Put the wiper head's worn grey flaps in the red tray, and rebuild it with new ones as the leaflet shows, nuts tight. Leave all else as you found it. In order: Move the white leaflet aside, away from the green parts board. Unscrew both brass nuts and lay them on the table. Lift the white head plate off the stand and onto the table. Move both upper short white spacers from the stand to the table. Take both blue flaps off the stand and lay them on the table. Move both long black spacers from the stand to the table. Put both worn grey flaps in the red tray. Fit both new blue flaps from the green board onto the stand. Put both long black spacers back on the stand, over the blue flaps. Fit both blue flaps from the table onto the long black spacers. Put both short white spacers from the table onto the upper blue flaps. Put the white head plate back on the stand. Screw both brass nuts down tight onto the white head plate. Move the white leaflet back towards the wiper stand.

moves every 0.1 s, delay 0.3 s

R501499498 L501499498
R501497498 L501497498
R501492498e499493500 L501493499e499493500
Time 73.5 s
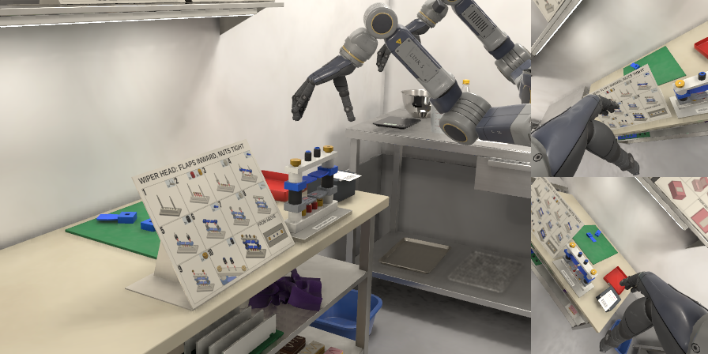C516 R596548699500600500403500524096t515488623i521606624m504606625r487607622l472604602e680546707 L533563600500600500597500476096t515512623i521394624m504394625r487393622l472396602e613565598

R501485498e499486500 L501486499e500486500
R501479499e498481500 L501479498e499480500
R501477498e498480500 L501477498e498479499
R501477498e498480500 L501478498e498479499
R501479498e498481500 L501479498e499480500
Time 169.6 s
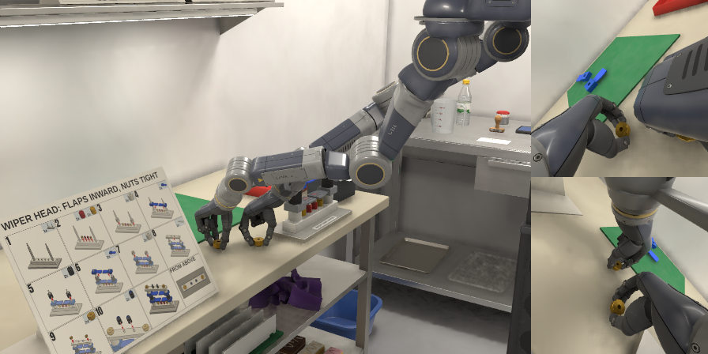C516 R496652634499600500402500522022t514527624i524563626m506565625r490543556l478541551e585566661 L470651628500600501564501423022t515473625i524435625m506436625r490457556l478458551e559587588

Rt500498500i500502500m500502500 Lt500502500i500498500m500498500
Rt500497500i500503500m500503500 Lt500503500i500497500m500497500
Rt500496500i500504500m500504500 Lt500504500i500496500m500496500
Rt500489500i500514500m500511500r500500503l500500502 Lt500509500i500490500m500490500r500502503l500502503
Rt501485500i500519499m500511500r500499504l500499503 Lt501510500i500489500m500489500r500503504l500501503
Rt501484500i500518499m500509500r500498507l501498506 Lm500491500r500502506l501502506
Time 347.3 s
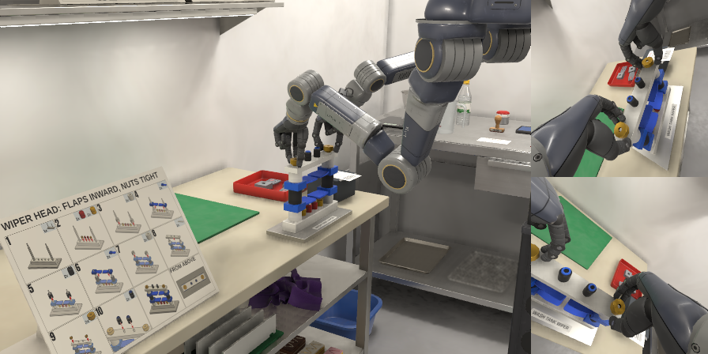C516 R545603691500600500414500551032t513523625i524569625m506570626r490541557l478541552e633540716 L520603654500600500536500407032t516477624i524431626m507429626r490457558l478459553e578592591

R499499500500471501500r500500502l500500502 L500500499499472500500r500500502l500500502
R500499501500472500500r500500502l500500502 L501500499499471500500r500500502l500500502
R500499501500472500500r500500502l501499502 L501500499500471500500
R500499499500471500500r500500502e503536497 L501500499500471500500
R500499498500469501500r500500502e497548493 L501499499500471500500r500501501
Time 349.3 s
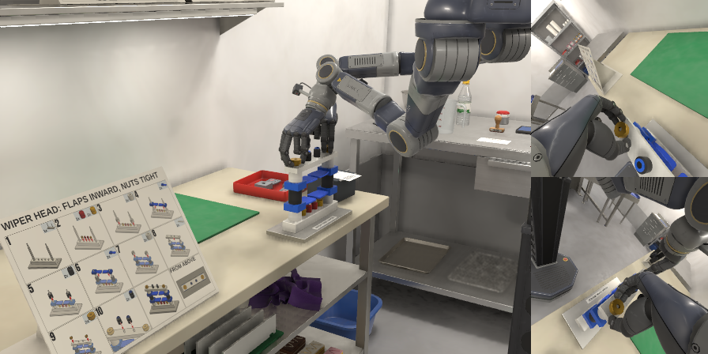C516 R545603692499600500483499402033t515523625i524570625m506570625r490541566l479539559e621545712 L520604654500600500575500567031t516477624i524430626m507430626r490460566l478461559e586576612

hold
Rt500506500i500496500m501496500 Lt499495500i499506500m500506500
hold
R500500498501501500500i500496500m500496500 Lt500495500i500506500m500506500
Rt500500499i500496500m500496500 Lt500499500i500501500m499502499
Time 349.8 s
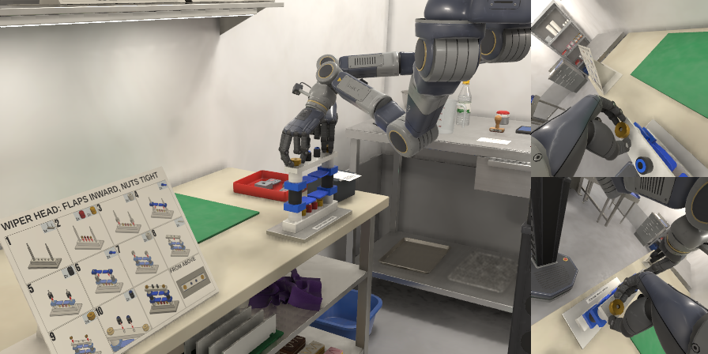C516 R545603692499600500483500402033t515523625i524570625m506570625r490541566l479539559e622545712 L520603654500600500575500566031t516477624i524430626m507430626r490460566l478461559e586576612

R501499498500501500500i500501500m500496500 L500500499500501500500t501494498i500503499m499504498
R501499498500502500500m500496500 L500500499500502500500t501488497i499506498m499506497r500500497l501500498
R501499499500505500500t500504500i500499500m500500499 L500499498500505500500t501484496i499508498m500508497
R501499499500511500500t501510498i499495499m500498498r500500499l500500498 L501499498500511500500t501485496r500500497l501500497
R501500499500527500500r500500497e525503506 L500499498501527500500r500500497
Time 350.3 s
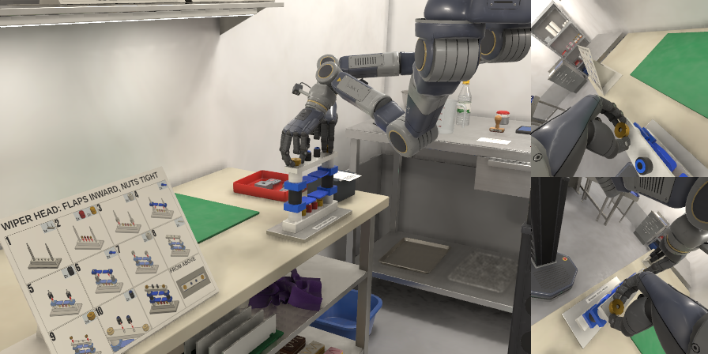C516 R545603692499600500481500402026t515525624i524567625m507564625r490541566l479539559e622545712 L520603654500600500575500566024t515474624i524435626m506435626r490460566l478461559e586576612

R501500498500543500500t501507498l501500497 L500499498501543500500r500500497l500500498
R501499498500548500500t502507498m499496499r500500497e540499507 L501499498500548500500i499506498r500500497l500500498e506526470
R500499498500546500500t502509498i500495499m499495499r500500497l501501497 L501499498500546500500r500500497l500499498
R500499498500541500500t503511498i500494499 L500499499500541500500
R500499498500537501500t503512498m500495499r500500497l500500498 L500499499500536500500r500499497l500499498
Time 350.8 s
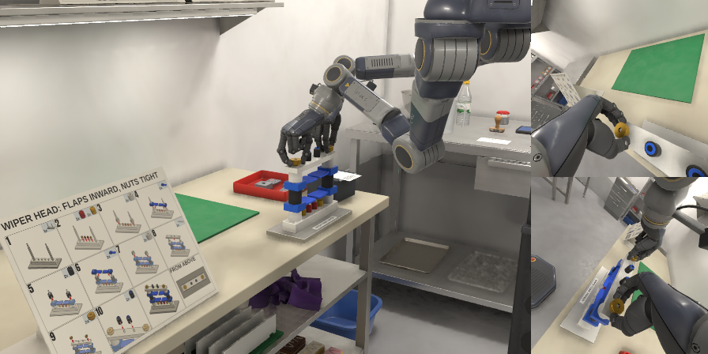C516 R545604692500600500437500423023t514527624i523566625m507565624r490541563l479539557e633547714 L520603654500600500598500522022t516473624i524436626m506435625r490460561l479461555e588584603

R501499497500534501500t503514497i499494498m500494498r500501497l500500498 L500499498501534500500
R501499497500533500500l500500498 L500499498501533500500
R500500497500533500500r500501497l500501498e497504499 L500499498500533500500t499486496r499499499l500499498
R500500497500534500500 L500499498500534500500
R500499497500537500500 L500499498500537500500
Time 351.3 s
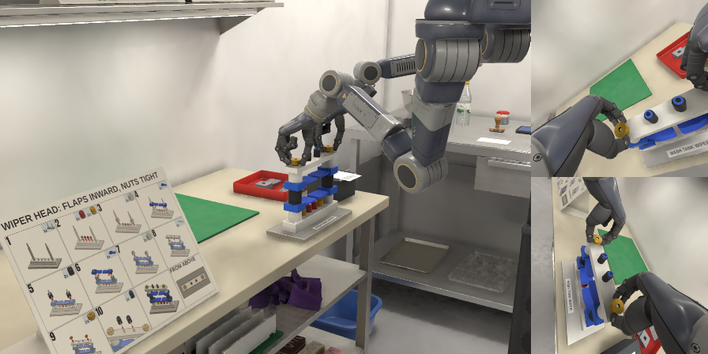C516 R545603692500600500401500485022t514528624i524566625m506564625r490541559l479540553e645541717 L520604654500600500587500451022t516473624i524436625m506435625r490459557l479459552e587592591

R499499497500544500500t504513497i499493499r499501499l500501499e474523492 L500499498500544500500r500498499
R499499497500551500500 L500500498500550500500
R499499497501553500500e452520485 L500499498500553499500e470485518
R499500498501553500500 L500499498500553499500
R499499498500554499500e448514477 L500499498500553499500
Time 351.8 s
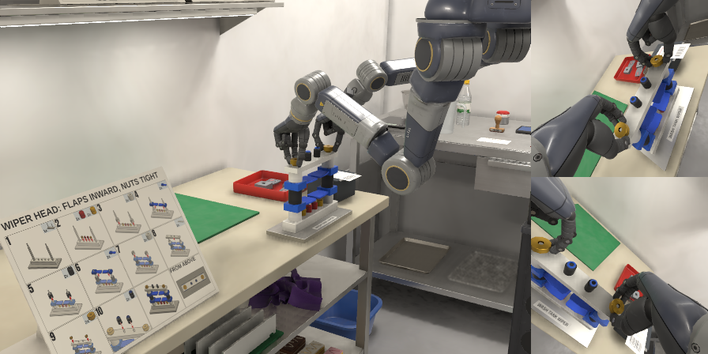C516 R545603692500600499417500555022t514528624i524565625m506564625r490542556l478541551e640548715 L520604654499600499531499405022t515473624i524436625m506435625r490458556l478458551e580592590

R499499498500553499500 L500499498500553499500
R499500498500552499500e455507474 L499499499500552499500
R499500498500545499500t506515496m500495498r500501499l500501500e461486484 L499499498500544500500
R499499498501525499500e476481494 L500499498500525500500
R499499498501508499500
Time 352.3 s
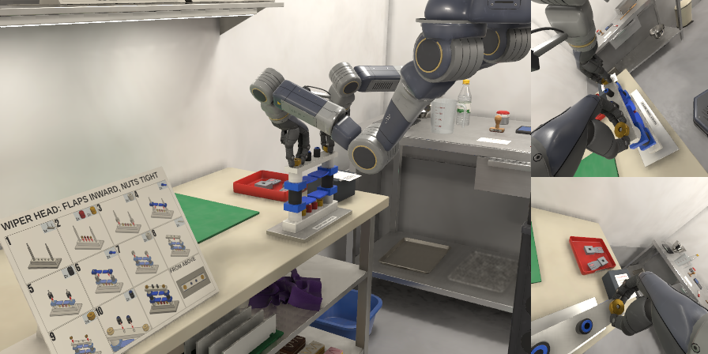C516 R545603692499600500502500600022t513527624i524565626m506564625r490542556l478541551e615558704 L520604654500600500436500423022t515473624i524436625m506435625r490457556l478458551e562582598

L500499498499501500500
hold
R499499499499498500500t504509498i499495499m500496499 L500499498499498500500t499491498i499505499m500505499
R499499499499494500500t501502500i500499500m500499500e501492505 L500499499500494500500t500498500i500501500m500501500
R499499499500485499500t500499500i500501500m500501500 L500499499500485500500t500501500i500499500m500499500
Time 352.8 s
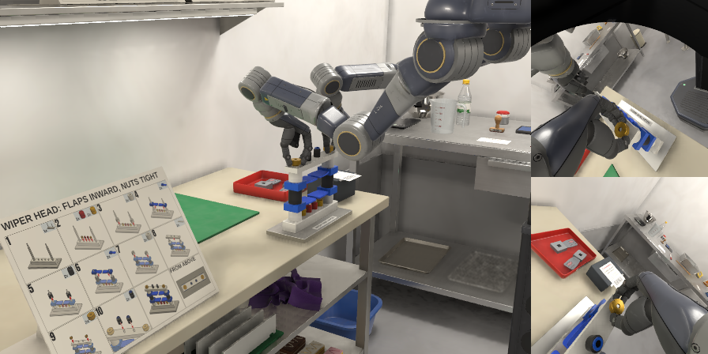C516 R545603692499600501534499594022t514528624i524565626m506564625r490543556l478542551e605554700 L520604654500600501415500447022t515472624i524436625m506435625r490457556l478458551e554575601

R499499499500468499500t500498500i500502500m500503500e518488516 L500499499500468500500t501502500i500498500m500498500
R500500499500453500500t500497500i500504500m500504500 L500500499500454500500t501503500i500496500m500497500
R501499499500448500500t500496500i500504500e540483525 L501500498500448500500t501504500m500497500e537524488
R503499498500447499500 L502499498500447500500t500502500
R503499499500447500500e547482519 L502499499500448500500
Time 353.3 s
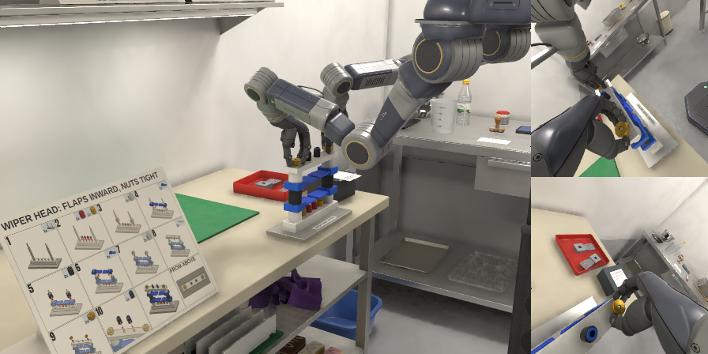C516 R545603692499600500508500600026t514526624i524566626m506567625r490543556l478542551e609550705 L520603654500600500433500426025t515474624i525433626m506433626r490457556l478458551e558580599

R502499499500448500500t501500500r500498504l501498502 L501500499500448500500i500498500m500499500r500501502l500501501
R501500499500450500500m500501500r500499504l500499502e540478511 L500500499500450500500m500499499r500502504l500501504
R500500499500452500500r500498507l500499504 L500500499500453500500i499499499r500501503l501502506
R500499500500460500500l500499503 L500500500500461500500r500501506l500500504
R500499500499468501500i500498499r500500504l501497504e507479502 L501500500500468501500i499500500l500500502
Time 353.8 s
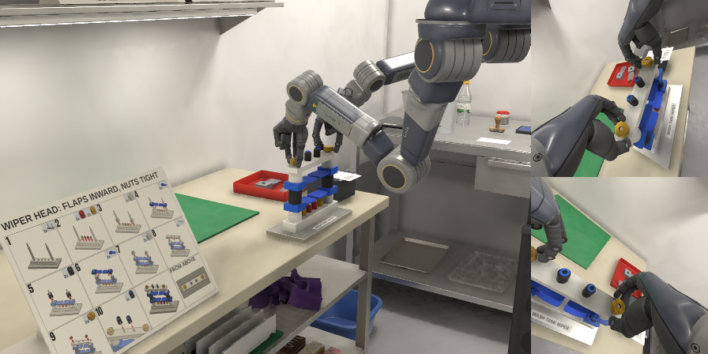C516 R545603691500600500420500561033t514522624i524570626m506569625r490543556l478542551e633540716 L520604654500600500526500403031t516477624i525431626m506430626r490457556l478458551e578592591

R500499498499471501500r500500502l501498503 L501499499500471501500r500500504l500500502
R501498498500472500500i500494499r500500502 L501499498500472500500r500500502
R501499497500471500500i501492499 L502499498500471500500r500500502e508492514
R500499498500471500500i500498500l501501501e501534497 L502499498500471500500l500500501
R499499498499470500500i500501500r500500501e497548493 L501500500500471500500
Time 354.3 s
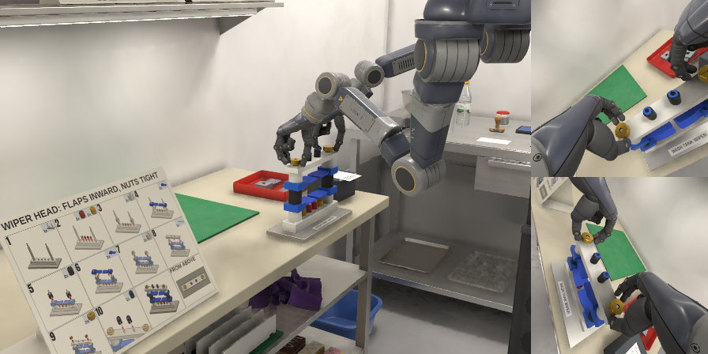C516 R545604692500600501401500488034t515523624i523573626m506570625r490541564l478538557e642528718 L520603654499600500586501449032t516477624i523429626m506430625r490459564l478460557e586593589

R500500500500464500500l500500501e486543491 L499501500499465499500r500501501l501500501
R500500499500455500500l500500501 L499500499500456499500
R500500498500450500500l500500501 L500499498500450500500
R499499498501448500500e449495490 L500499498500448500500l500501501
R500499498501461500500 L500499498500462500500
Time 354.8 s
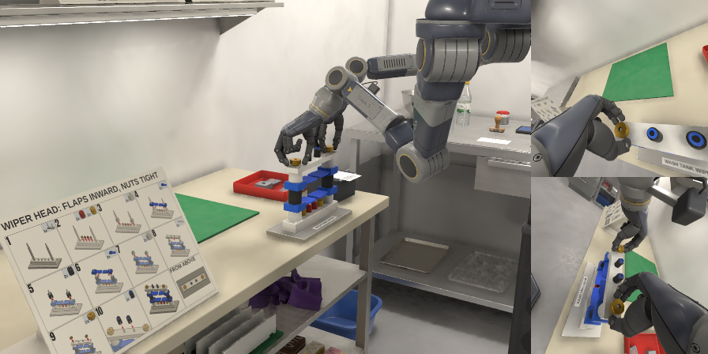C516 R545604692500600500427500432033t515523625i524570625m506570625r490541566l479539559e640545716 L520604654500600500600500509032t516477624i523429626m506430625r490460566l478460558e590588598

R500498498500482500500 L500499498500483501500
hold
R502498498501500500500
hold
hold
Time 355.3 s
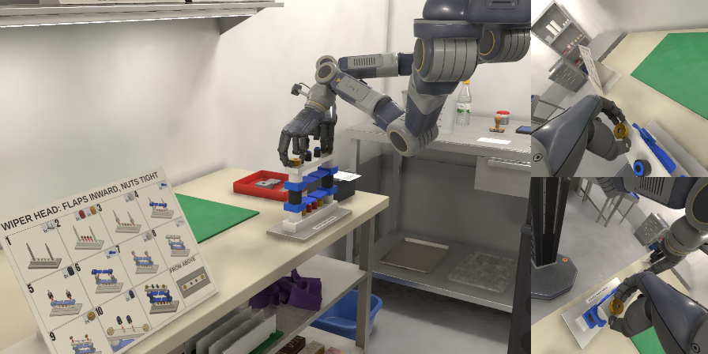C516 R545604692499600499483499401033t515523625i524570625m506570625r490541566l479539559e622546712 L519604654499600500574501567032t516477624i523429626m506430625r490460566l478461559e587575612

hold
R499500499t500506500i500495500m501495500 Lt499496500i500506500m500504500
L500499498500501499500
Ri500495500m500495500 L501499498t500496500i500506500m500504500
R501499498501501500500t501500500i500499500m500495500 Lt500501500i500506500m500504500
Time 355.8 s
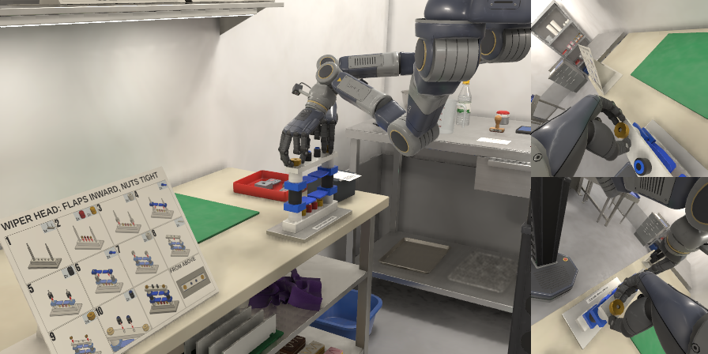C516 R545603692500600500483500402033t515523625i524570625m506570625r490541566l479539559e622545712 L520604654499600500574501567032t516477624i523429626m506430625r490460566l478461559e587575612

Rm500495500 Li500502500m500505500
R501499498500502500500t501503499i500498499m500499499 L501500498500502500500t500497499i500503499m500501499
R501499499500505500500t501510498i500496499m500498498r500500499l500500499 L501500499500505500500t500490498i499505498m500502498r500499498l501500499
R501500499500511500500t501514497i499495499m499497498r500500497l501500497 L501499499500511500500t501485497i499507498m500504498r500500497l501500497
R501500499500527500500i499495499m500496498e526503506 L501499499500527500500t501485497i499507498m500506498
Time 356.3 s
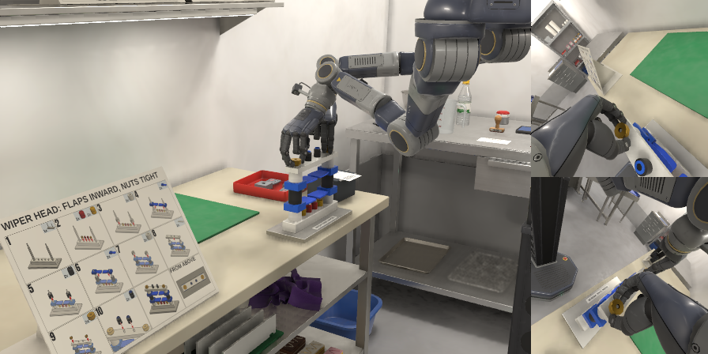C516 R545603691500600500482500402025t515525625i524566626m507564626r490541566l479539559e622545712 L520603654500600500575500566025t515476624i524436626m506435626r490460566l478461559e587575612

R501499498500543500500i499494499m500495499r500500497 L501499498501543500500i499508498r500500497
R501499497500548500500m500495498r500500497l501501498e541499507 L501499497501548500500m500507498r500500497l501499497
R501499497500546501500t503513497i499493498m500494498l500500498 L500499498500546501500
R501499498500541501500t504514496i499493498m499493497r500500497l500500498e523487505 L500500498500541501500r500500497
R500499498500537500500l500500498 L500499498500536500500t499487496r500500497l500500498
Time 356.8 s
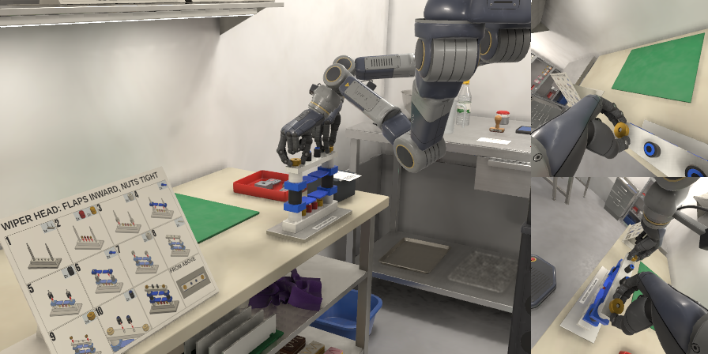C516 R545604692500600501444500417022t513528624i524566625m506565625r490541563l479539557e633547714 L520604654501600500595499531022t516473624i524437626m506435625r490460563l479461557e589583604

R500500497500534500500r500501497l500501498e507492502 L500499498500534500500
R501499497500533500500l500501498 L500500498500533500500
R501499497500533500500 L500499498501533500500r500499498l500499498
R500499497500534500500t504514496i498492498r500501498l500501499 L500499498501534500500
R500499497500537500500 L500499498500537500500t500487497m500505498
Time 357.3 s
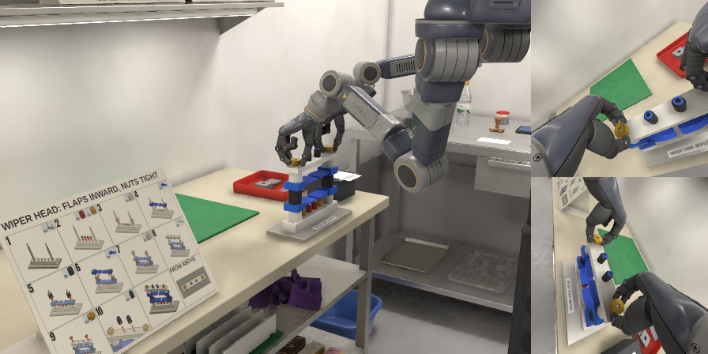C516 R545604692500600500401500485022t513528624i524565625m506564625r490541559l479540553e645541717 L520604654499600499587500451022t516473624i524437626m506435625r491460558l479460553e588592591

R499499497501544500500 L500500498499544499500t500486497m500506498r499499499l500499499e481494510
R499499497501551500500e461522489 L499500498500550499500r499498499
R499499497501553500500 L499500497500552499500
R498499498501553500500e448517481 L499500498500553500500
R498499498501553499500 L499500498500553500500
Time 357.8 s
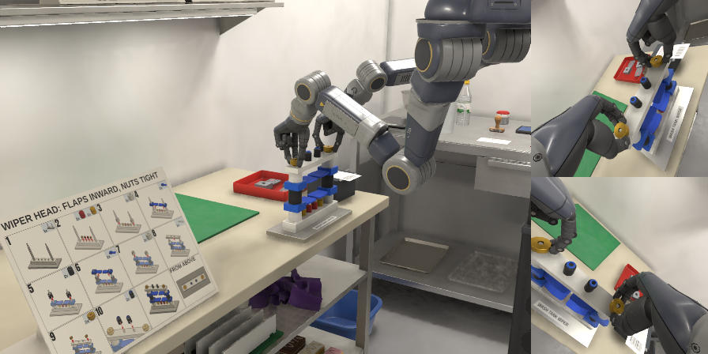C516 R545604692500600499417500555022t513528624i523566625m506564625r490542557l478541552e640548715 L520604654500600499531499405022t515473624i524437626m507435625r490459556l478459551e581592590

R499499498501553499500e451512474 L499499498500553499500
R499499498500552499500t506515496m500495498r500501499l500501499e456506474 L499499498500552499500
R499499498500545499500e462487484 L499499498500544500500
R499499498501525499500e476482494 L499499498500524500500
R499499499501508500500
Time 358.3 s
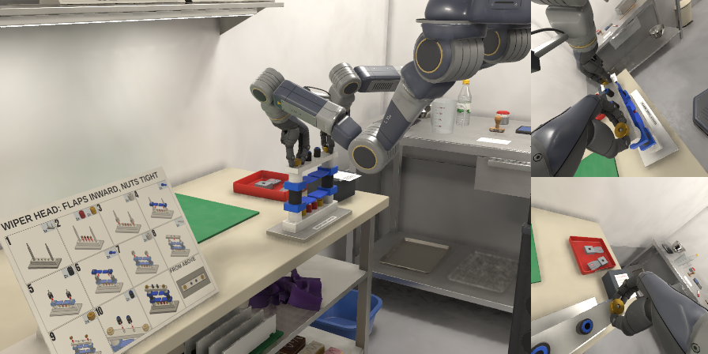C516 R545604692499600500502500600022t513528624i523565625m506564625r490542557l478541552e615558704 L520604654500600500436500423022t516473625i524437626m507435625r490458556l478458551e562582598

L500499498499501500500
R499499499
R499499499500498499500t504510498i500495499m500496499 L499499499499499500500t499491497i499506498m500504498
R499499499500494499500t501502500i500499500m500499500e500492504 L499499499500494500500t500498500i500501500m500501500
R499499499500485500500t500499500i500501500m500501500 L500499499500484500500t500501500i500499500m500499500
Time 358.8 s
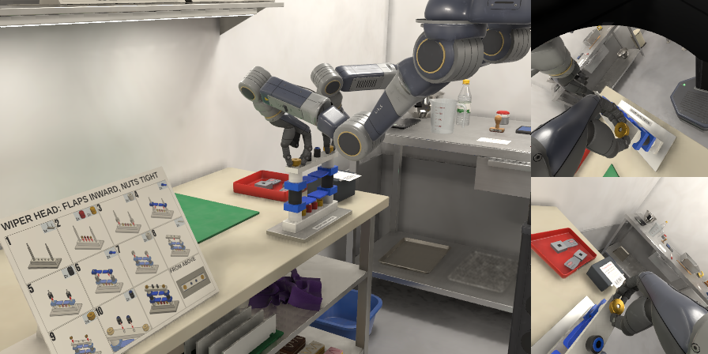C516 R545604692499600500534500594022t513528624i523565625m505564625r490543556l478542551e605554700 L520604654500600500415500447022t516472625i524436626m507435625r490458556l478458551e554575601

R499499499500467500500t499498500i500502500m500503500e519487517 L500500499500467500500t500503500i500498500m500498500
R499499499500452499500t500497500i500503500m500504500 L500500499500453500500t501504500i499497500m500497500
R501499499500447499500t500497500i500504500e540483524 L501500498500447500500t501505500i499495500m500496500r500500501l500500501e538525488
R502499499500446500500 L502500499500446500500t500502500i499495499r500500503l500501504
R502499499500446500500t499498500e549481520 L502500499500446500500r500501504l501503504
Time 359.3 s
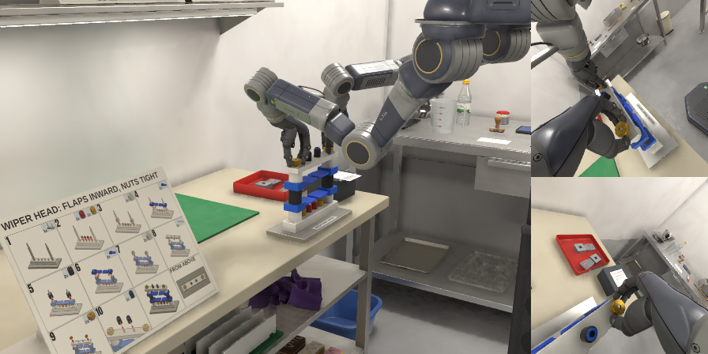C516 R544604692499600500497500600027t513525624i523567626m505567625r490543556l478542551e610550705 L520604654500600500440500420026t516474625i525433626m507433625r490458556l478458551e558580599

R502499499500447501500t500499500m500501500r500499502l500499501 L501500499500448501500t499499500r500502507l500501504
R501499499500451501500t501500500m501501500r500498506l501497503e538478510 L500500499500451501500i500501500
R500500499500454500500m501501500r500499505l501498506 L500500499500454500500r500500504l500500502
R500499500500461500500r500499503l501499504 L500500499500461500500r500500502
R500499500500468501500t501500500m500501500r500500502l500500502e506478502 L500500499500468500500r500500502l500500502
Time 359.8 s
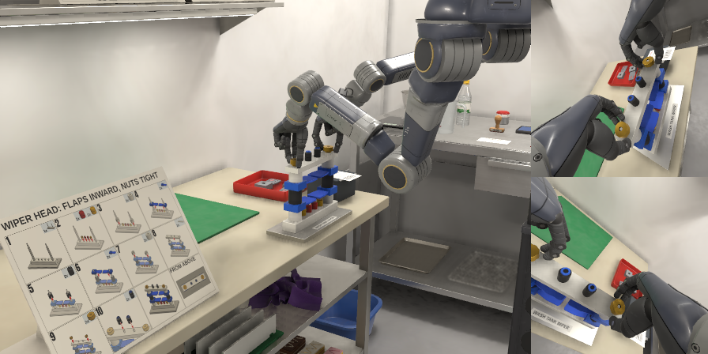C516 R545604691500600500414500551032t513523624i523570626m505569625r490542557l478542551e634541716 L520604654500600500536500407033t516477625i524428625m507429625r490459562l478460555e578592591

R500499498500471501500i501496499r500500502l500500502 L501500499500471500500l500500502
R500499498500472500500i501494499r500500502 L502499499500472500500
R501499497499471500500i501492499r500500502 L502499499500472500500l501500501e509492514
R502499494499469500500t500501500i501495499r500499503l501499503e500534497 L502499498500471500500l501500501
R503499492499468499500t501506499i501494499m500497499r500499502l501499501e496545494 L502498498500470500500
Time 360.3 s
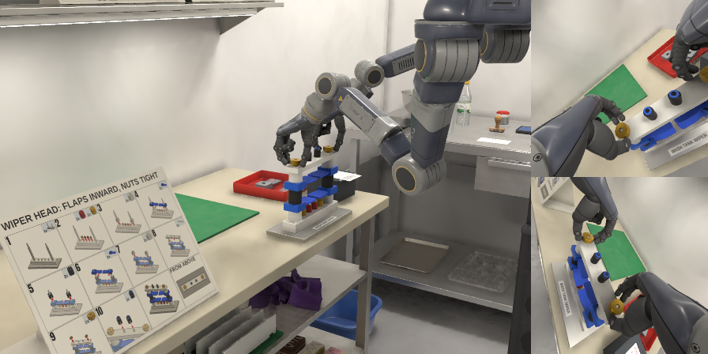C516 R545604692500600501401500487036t515523624i523576626m506570625r490541562l478540557e642528718 L520604654500600500587500450032t515477625i524429625m507429625r490460566l478460558e586593590

R505499490499463498500t501512497i502491498m500495498r500500498l500500499e486546490 L502499497500466500500
R506500489499453498500t501514497i503489498m500493498l501500497e469531490 L501499497500456500500
R506501489499446498500e454510491 L501499497500449500500t504495499m499503499
R507502489499443497500t500505499i504490499m500497500r500500497l501501498e445500488 L501500498500446500500t510490499
R508502492499452497500t499487503i505496501m500506502r500499503l500500503e451497487 L500502499500456500500t509490499
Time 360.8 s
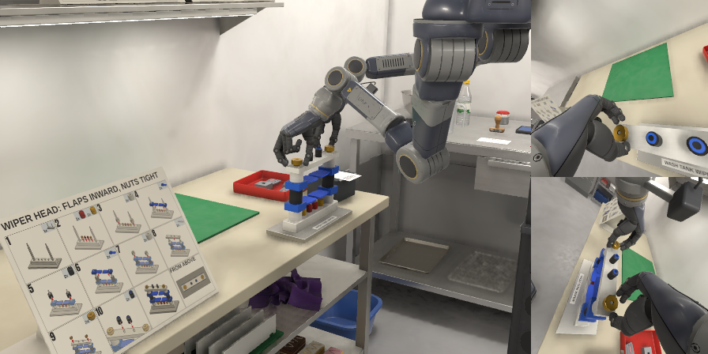C516 R543603694498600502425500434027t516531623i519577626m506567624r490540564l479539558e640544716 L520604654500600500600500509039t509483625i524429625m507428626r490460566l479460559e590588598

R510504494499473496500e472496492 L500503499499477500500t510492499
Ri506502501r500499503e489500496 Lt510493500
Ri502501500r500500502 Lt503497500
hold
Ri499501500 Lt498501501
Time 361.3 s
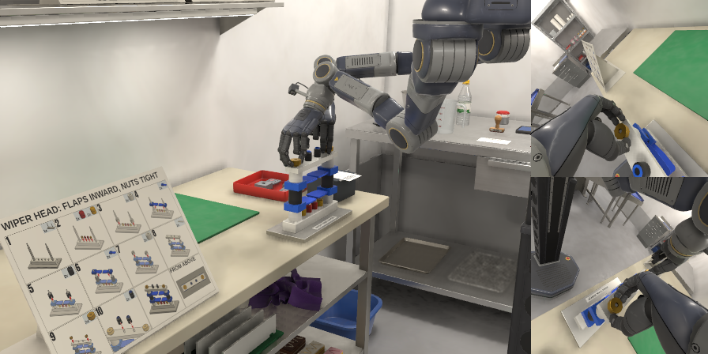C516 R544604692499600500488500401029t514525624i523569626m506569625r491540565l479539559e621545711 L520604654500600500570500571031t517476624i524429625m506430625r490460566l479460559e587574614

Lt497503501
R498499498 L498501498t496503500
R499499497 Lt497502500
L500500498
Lt498500500
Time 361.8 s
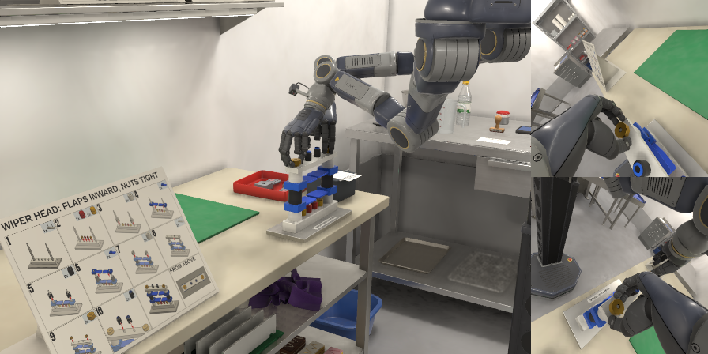C516 R545604692500600500489500401032t515523625i524570625m506570625r491540566l479539559e620545711 L520604654500600500570500571031t517476625i524429625m506430625r490460566l479460559e587573614

hold
hold
Rt500506500i500495500m500495500 Lt500495500i500505500m500504500
hold
Rt500501500i500495500m500495500 Lt501494500i500505500m500504500
R500499498500501500500i500495500m500495500 L500500497500501500500t501500500i500505500m500504500
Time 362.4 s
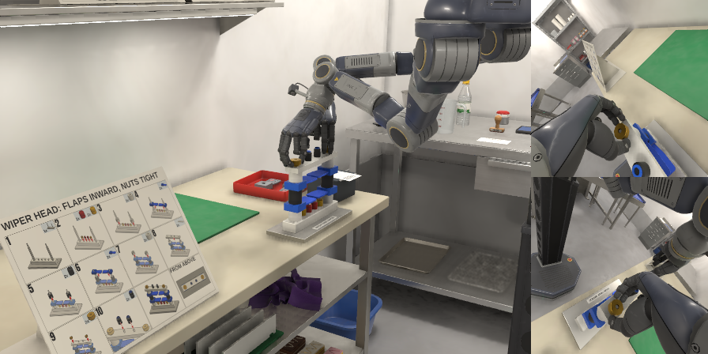C516 R544604691500600500489500401032t515523625i524570625m506570625r491540566l479539559e619545711 L519604654500600500570500571032t514477624i524430625m506430625r490460566l479460559e586573614

Ri500499500m500495500 L500500497i500505500m500504500
R500499498500502500500m500495500 L500500498500502500500i500505500m500505500
R500499499500505500500m500495500 L500500498500505500500t500497500i500501500m501500500
R501500499500511500500t501507499i500497499m500499499 L501500499500511500500t501488498i499503499m500502499r500500499
R502500499501528500500t501513497i499494498m500497498r499501498l500500498e528504508 L501501499500528500500t501480495i499506498m500505498r500500497l500500497
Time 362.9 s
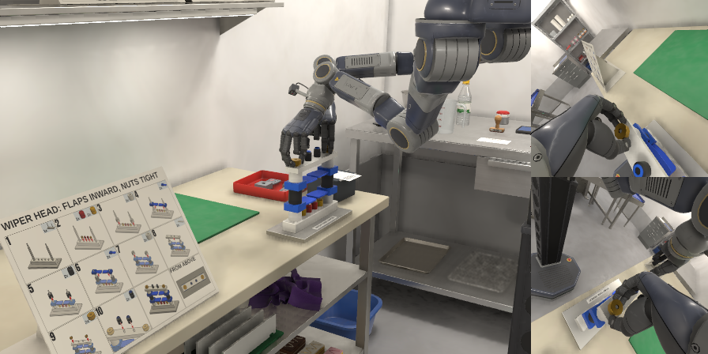C516 R544603691500600500488500401026t515523625i524565626m506562626r491540566l479539559e619545711 L519604654500600500571500571025t515477625i524437626m506436625r490460566l479460559e587574614

R501500499501545500500t502518496i499491498m500495497r500500497 L501501498500545500500t501477493i498509497m499509496
R501499498500550501500t503518496i499491498m500493497l501500497e544502508 L501500497500550501500r500500497l501500497
R501499497499548501500t505519495i499490497m500491496r500500497 L500500497500548501500t499479494i498510497m500511496r500500497l501499498
R501499497500543500500t506520494i498490497m500490496r500500497l501500497e525488505 L499500497500543500500t498479494l501499498
R501499497500538500500i498490497 L499500496500538500500t497479494r500500497l500500498
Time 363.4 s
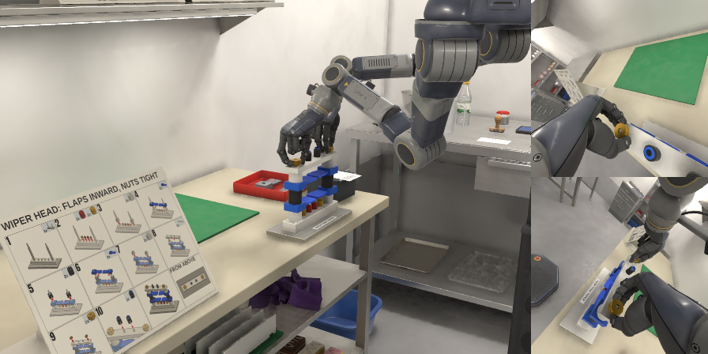C516 R544604692500600501441501419022t513526624i524564625m506561625r490540564l479539558e631547714 L520604654500600500596500527021t517473624i524438625m506436625r490460563l479460557e590582606

R501499496500534500500t507520494r500500497l500500498 L499500496501535500500l500500498
R501499495500533500500r500500497l500500498e502496501 L500500496500533500500m499510496r500499497l500500498
R501499495500534500500e499505499 L499500496500533500500
R501499495500534500500e495510498 L499500496500534500500t496479494r500499498l500499498
R500499494500536500500t508520494m499489495r499501498l500501499e487516496 L499500496500536500500
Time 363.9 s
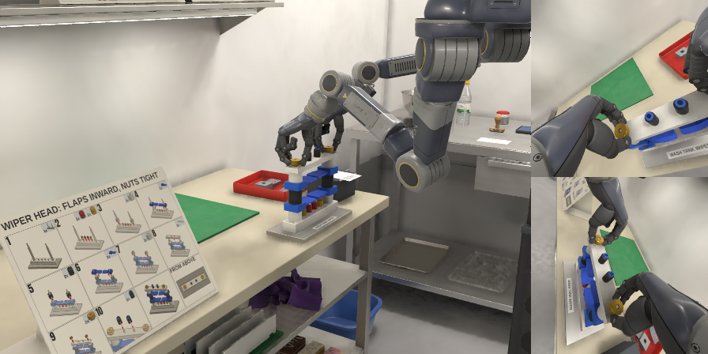C516 R545604692500600501402500481021t512527624i524563625m507561625r491540560l479539554e644541717 L520604654500600500589500454021t518474625i523438626m507437625r490460559l479460554e589591592

R499499494500543500500e477522493 L499500496500543500500i499510497r500499498
R499499494500550500500e464523489 L498500496500550500500
R498499494500553500500t509520494r500502499l500501499e454521485 L498500496500553499500
R498499494500555500500e448518481 L497500496501555499500t495479494r499499499
R498499494500555500500e446516476 L497500496501556500500
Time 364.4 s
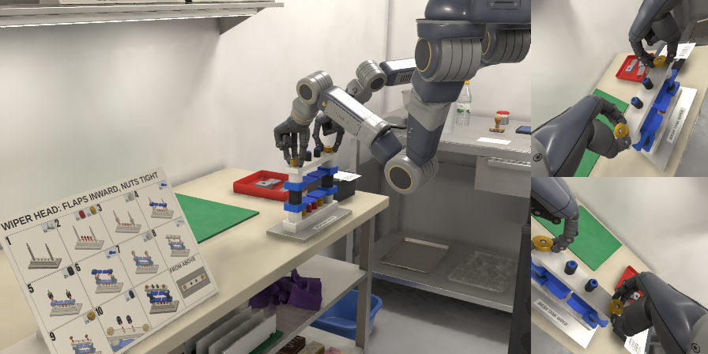C516 R545604692500600500415500552021t512527624i524563625m506561625r490540557l479540552e640548715 L520604655499600499535499406021t517473625i524438626m506437625r490458557l478459551e582592591

R497499495500555500500t511520494i498490497r500502499l500501499e449514472 L497500497500555500500
R497499495500554499500e453507472 L497500497500554500500
R497500495500551499500e455481482 L497500498500551500500
R496499495500533500500e470474493 L497500498500533499500e473479505
R496499496500512500500i498488496e487487497 L497500498500512499500
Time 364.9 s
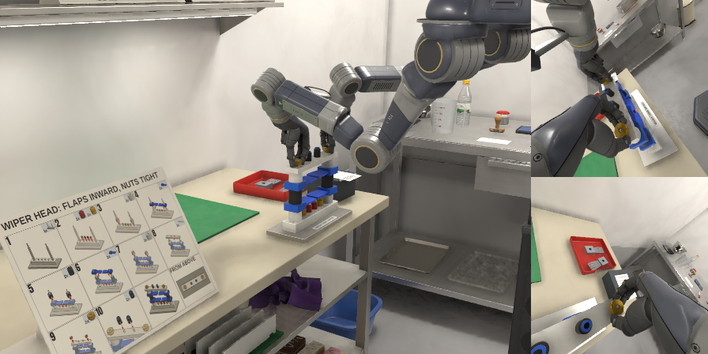C516 R545604692499600500501500600021t512527624i524563625m506562625r490543556l478542551e615558704 L521604654499600500437499422021t517473625i524438626m506436625r490458556l478459551e562582599

R496499497500502500500 Lt494481493m500511495r500499500
hold
Rt508515496i498490497m499490495 Lt495485495i499509497m500510496
R496499496500495500500t503506499i499496499m500496499e499493502 L497500498500496501500t499494499i500503499m500504499r500501500
R496499496500489500500t500499500i500501500m500501500e501484507 L497500498500489501500t501500500i500499500m500499500
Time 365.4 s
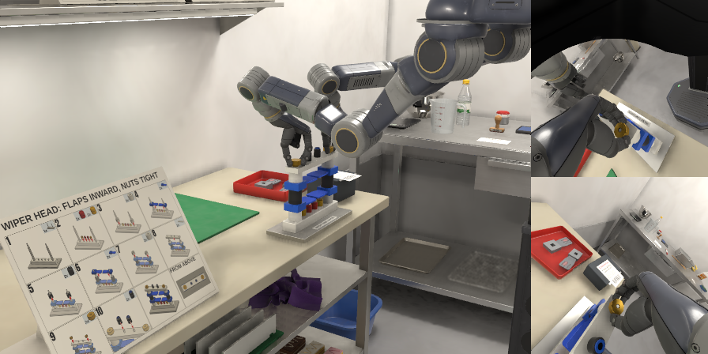C516 R546604692500600500540500592021t513528624i524564626m506563626r490543556l478542551e603551700 L520604654500600500412500452021t516472625i524438626m506436626r490457556l478459551e552574601

R496498497500477501500t500498500i500502500m500502500e508473515 L497500498500477500500t501502500i499498500m500498500
R496499497500465501500t500496500i500502500m500503500e516473519 L498500498500465500500t500503500i499497500m500497500
R499500497500459500500t500495500i500503500m500502499e525481520 L498500499500459501500t500505500i499497500m500497500
R500500498500457499500t501497500i500504500m501504499r500499502l500499501 L499500499500457501500t499504500i499494499m500496499r500502502l500501503
R501499499500457499500r500498506l501498505 L500500499500457500500t499502500i499495499r500501506
